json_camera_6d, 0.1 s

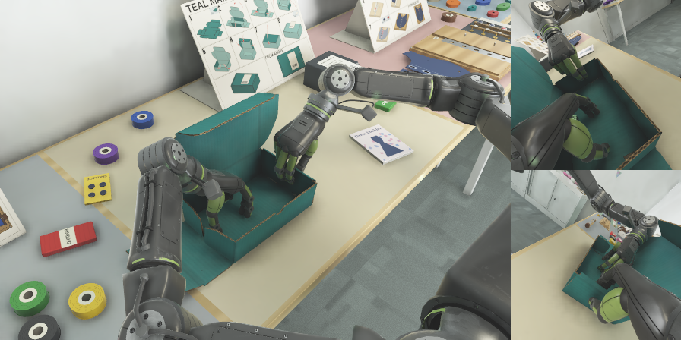R 82 15 952, -13 83 55, -69 32 -65, 3, tips 16 40 121, 20 58 124, 4 58 124, -10 44 57, -22 42 51. L -48 100 887, 11 82 57, -71 46 -53, 56, tips 15 -11 125, 24 -83 125, 6 -82 125, -10 -40 66, -21 -39 59. Base. Camera 669, 2 -76 -65
{"right": {"position": [0.082, 0.015, 0.952], "rotation": [0.712, 0.464, -0.526, -0.689, 0.322, -0.649], "gripper": 0.003, "thumb": [0.016, 0.040, 0.121], "index": [0.020, 0.058, 0.124], "middle": [0.004, 0.058, 0.124], "ring": [-0.010, 0.044, 0.057], "little": [-0.022, 0.042, 0.051]}, "left": {"position": [-0.048, 0.100, 0.887], "rotation": [0.699, 0.342, -0.628, -0.707, 0.464, -0.534], "gripper": 0.056, "thumb": [0.015, -0.011, 0.125], "index": [0.024, -0.083, 0.125], "middle": [0.006, -0.082, 0.125], "ring": [-0.010, -0.040, 0.066], "little": [-0.021, -0.039, 0.059]}, "base": [0.000, 0.000, 0.000]}

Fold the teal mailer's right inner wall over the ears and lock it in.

{"right": {"position": [0.081, 0.014, 0.953], "rotation": [0.706, 0.461, -0.537, -0.700, 0.338, -0.630], "gripper": 0.000, "thumb": [0.018, 0.064, 0.110], "index": [0.021, 0.046, 0.119], "middle": [0.005, 0.047, 0.117], "ring": [-0.010, 0.043, 0.057], "little": [-0.022, 0.042, 0.051]}, "left": {"position": [-0.048, 0.117, 0.898], "rotation": [0.700, 0.326, -0.635, -0.706, 0.448, -0.548], "gripper": 0.067, "thumb": [0.011, -0.010, 0.125], "index": [0.023, -0.083, 0.125], "middle": [0.005, -0.099, 0.128], "ring": [-0.010, -0.040, 0.067], "little": [-0.021, -0.039, 0.059]}, "base": [0.000, 0.000, 0.000]}
